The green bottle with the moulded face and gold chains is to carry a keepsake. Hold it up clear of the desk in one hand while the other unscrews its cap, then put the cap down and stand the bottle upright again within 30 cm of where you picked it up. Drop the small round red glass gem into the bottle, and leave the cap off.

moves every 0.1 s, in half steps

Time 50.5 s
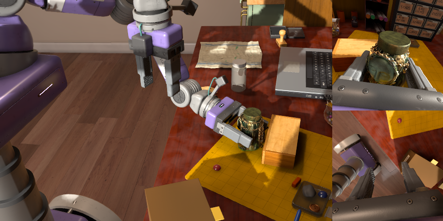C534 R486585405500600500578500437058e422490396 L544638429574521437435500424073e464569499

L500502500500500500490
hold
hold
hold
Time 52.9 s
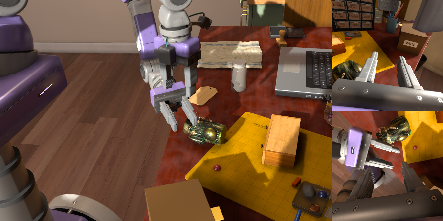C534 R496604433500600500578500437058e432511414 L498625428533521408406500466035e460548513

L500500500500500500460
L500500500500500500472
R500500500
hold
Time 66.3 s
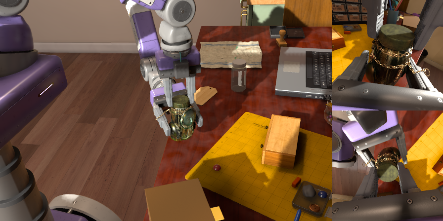C534 R496612434500600500596500528042e437516408 L498628428532528410406501467077e457549517

R502498500500394500500
R502498500500394498500
R502498498500394498500
R502498498500394500500
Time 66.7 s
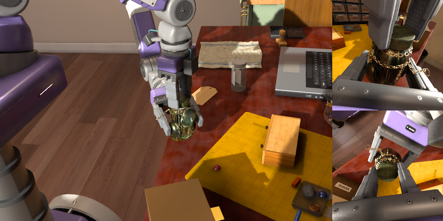C534 R496612433500600500547500588042e438516403 L498628429532528410406500467077e457549517

R504498501500396500500
R504500501500396498500
R502500500500394498500
R502498500500394498500
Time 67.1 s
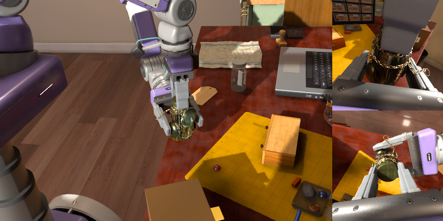C534 R496612433500600500471500596042e440518398 L498628429532528410406500466077e457549517

R504498501500394500500 L498500500500502500500
R504498503500394500500 L498500500
R502498502500394498500
R502498502500394498500
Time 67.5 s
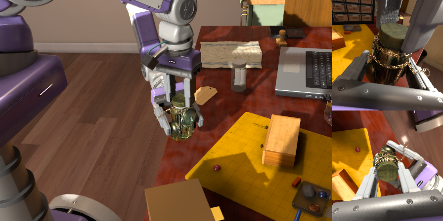C534 R496612433499600500416500554042e442520394 L498628429532528409406500467077e457549516

R502498502500394500500
R502500502500396500500
R502500502502396498500
R500498502502394498500
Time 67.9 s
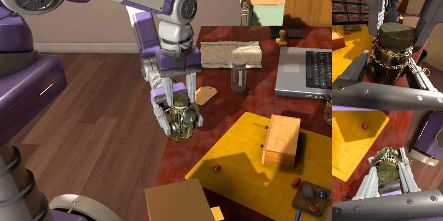C534 R496611433500600500405500469042e443523390 L498628429532528409406500467077e457549516

R500498502500394500500e506518481
R500498502500396500500
R500500502502408500500
R500498500502422500500
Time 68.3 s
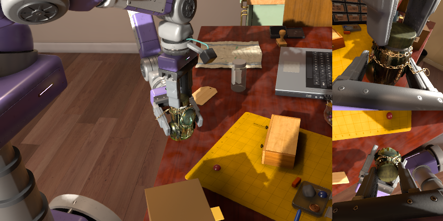C534 R496611433500600500452500412042e444526387 L498628429532528409406500467077e457549516

R500494500500438500500
R500490500500456500500
R500492500500476500500
hold
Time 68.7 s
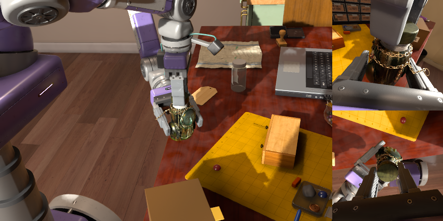C534 R496610433500600500484500401042e444527386 L498628429531528409406500467077e457549516

hold
R500496500 L500498500500498500500
R498490498
R494484487
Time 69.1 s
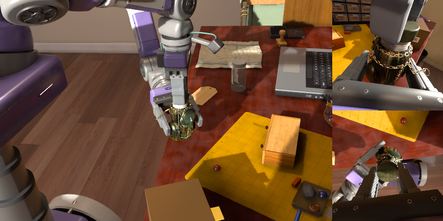C534 R496609433500600500485500401042e444526385 L498628428532528410406500467077e457549517

R493482470
R489488453 L502502502
R485500442 L501504504
R483526438 L502504509
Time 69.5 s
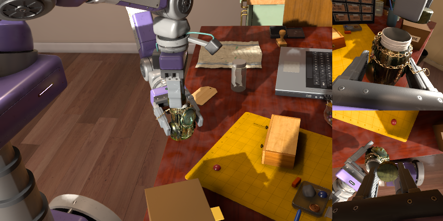C534 R494606424500600500485500401042e442521377 L498628429532528410406500466077e457549517

R486550444 L505506515
R491576464 L508508522
R496592481 L510510524
R498602491 L509510526
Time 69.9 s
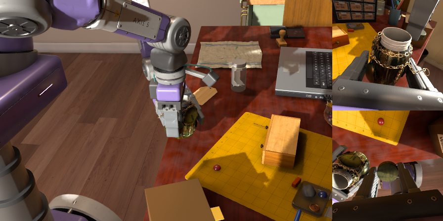C534 R492621416500600500485500401042e443527372 L499630433532528410406500466077e457549517

R499604494e515568507 L509512526
R500596498e511566508 L509512526
R500582500 L510510524
R500560500 L508508520
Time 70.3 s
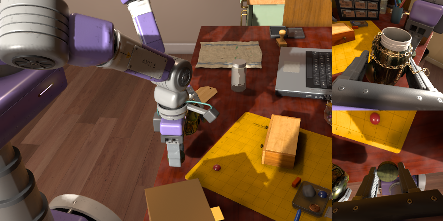C534 R492642415499600500484500401042e446541374 L502632439532528410406500466077e457550517

R500542500500500498514 L505508517
R500522500 L504504511
R500510500500500500500 L503502507
hold
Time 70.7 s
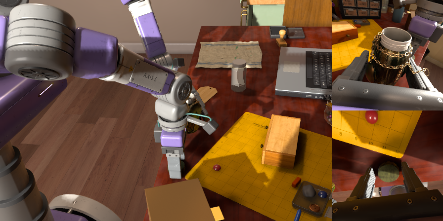C534 R492648415500600500484500401056e446545375 L502633441532528410406500466077e457551517

R500502500
hold
hold
hold
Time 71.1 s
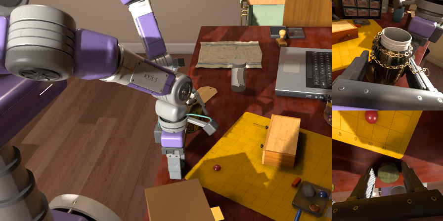C534 R492649415500600500484500401056e446545375 L503633442532528410406500466077e457551517

hold
R500492500 L502502500
R502482500 L502508500
R515474499498498498500 L500514500
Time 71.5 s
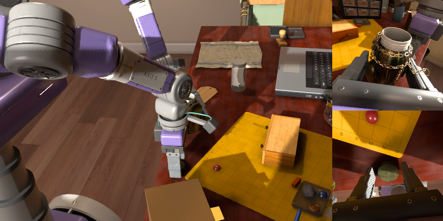C534 R492647415500600500484500401056e446544375 L503634442532528410406500467077e457551517

R531468498499496494480 L498518500
R556468496500492488500 L498522500
R574472494499488485500 L500524500
R583486492499488484500 L500522500
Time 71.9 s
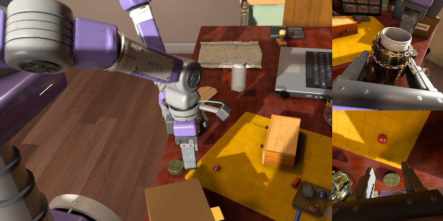C534 R503640414507600500490500400054e446543377 L503639441532528410406500467077e457556516

R581500493499488484500 L500518500500500500517
R562512496498490487500 L500510500
R539518497498494491500 L500504500
R519518498
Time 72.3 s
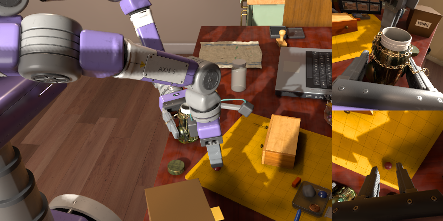C534 R516642413516599499497500400036e446551383 L503641441532528409406500467077e457558515

R506514499
R502508500500500498500
L500500500
R500500500
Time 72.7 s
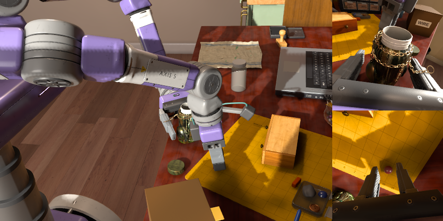C534 R517644413517598499497500400036e446553383 L503641442532528410406500467094e457558515

hold
hold
hold
R502506500500500500495
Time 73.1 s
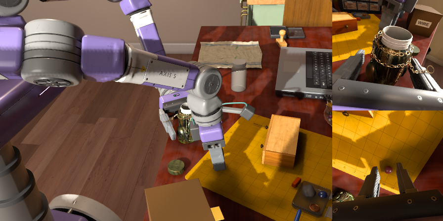C534 R517644413518598499497500400036e446553383 L503641442532528410406500467094e457558515

R502512498
R502518498
R502520498
R502518500
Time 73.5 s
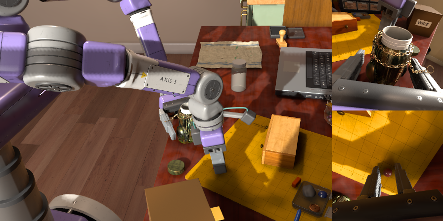C534 R518647412517598499497500400031e446557385 L503641442532528410406500467094e457558515

R502512500
R500508500
hold
hold
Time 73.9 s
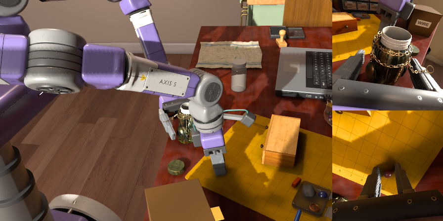C534 R518648412518598499497500400031e446558386 L503641442532528410406500467094e457558515

R500508500500500500482
hold
hold
hold
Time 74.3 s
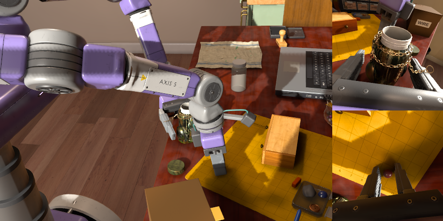C534 R518648412517598500497500400027e446558386 L503641442532528410406500467094e457558515

hold
hold
hold
hold
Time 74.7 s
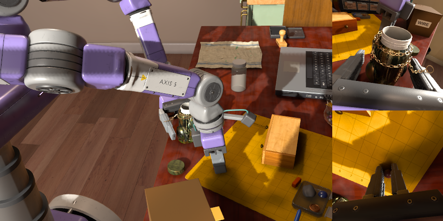C534 R518648412518598500497500400018e446558386 L503641442532528410406500467094e457558515

R500502500 L499500506
R500494500 L497498514
R497476504 L491494525
R496456509 L487490534
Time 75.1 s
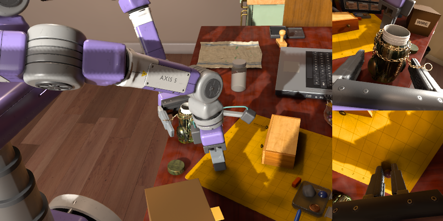C534 R518645413518598499497500400018e446555385 L501640445532528410406500466094e456557517

R493436517 L483484548
R489424526 L479480557
R485414536e499436494 L478476563
R481414545e496442499 L478470561
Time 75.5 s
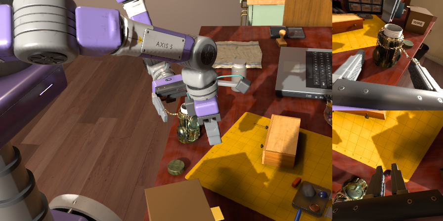C534 R515628419518598499497500400018e446542383 L497636458532528410406500466094e452551522

R477426555e495448513 L478466559
R474442562 L482464553
R470464572 L485468544
R469482578 L488474532
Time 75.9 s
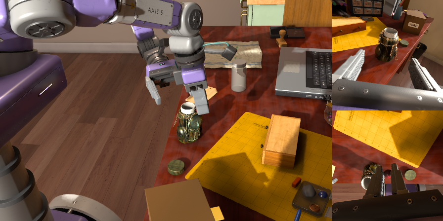C534 R509617434518598499497500400018e445533387 L493628469532528410406500466094e448543527

R470498574 L492482521
R474510562 L496490511
R481514545 L499494506
R488514528
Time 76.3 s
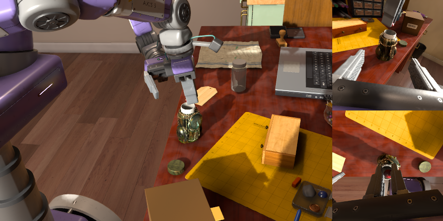C534 R504619446517598499497500400018e444533396 L492626471532528410406500466094e447540528

R495512515
R499510506
hold
hold
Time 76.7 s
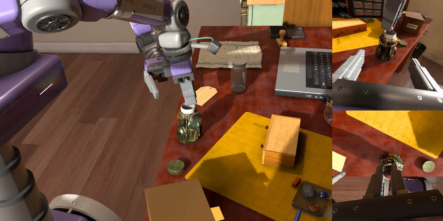C534 R503620447518598499497500400018e444534398 L492626471532528410406500467094e446540528

R500500498
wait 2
R498502498
R497506495500500500516
R499506494
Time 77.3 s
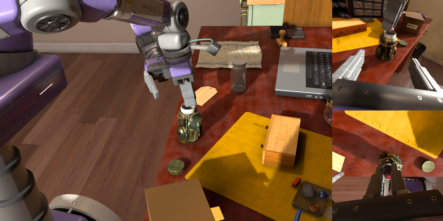C534 R503621446518598500497500400018e445534397 L492626471532528410406500467094e447540528

R499504496
hold
hold
hold
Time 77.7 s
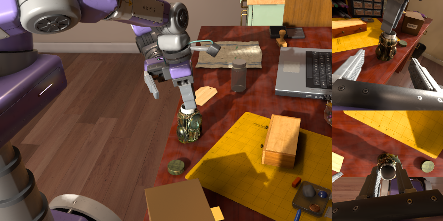C534 R503621446518598499497500400034e445534397 L492626471532528410406500467094e447540528

hold
R500494500
R500484500
R496468499
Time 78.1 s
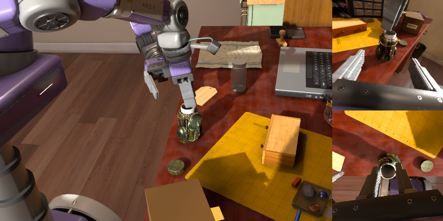C534 R503619446518598499497500400034e444533397 L492626471532528410406500467094e447540528

R492454500500500500536
R482440501
R471432503
R465436501
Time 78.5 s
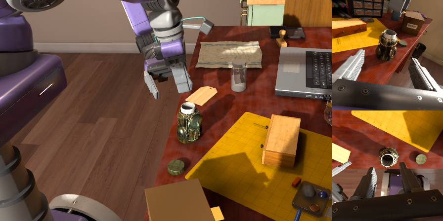C534 R498606446518598500497500400057e442523394 L492626471532528410406500467094e447540528

R465446501
R474464499
R484478499
R492492500
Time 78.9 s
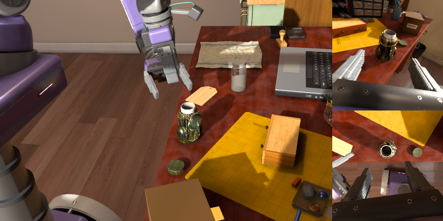C534 R493599446518598499497500400070e440515391 L492626471532528410406500467094e447540528

hold
R500500500
hold
hold
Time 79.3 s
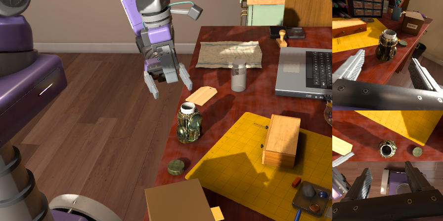C534 R493599446518598499497500400070e440515391 L492626471532528410406500467094e447540528

hold
hold
hold
hold
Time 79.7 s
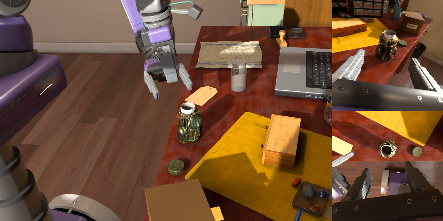C534 R493599446518598499497500400070e440515391 L492626471532528410406500467094e447540528

done
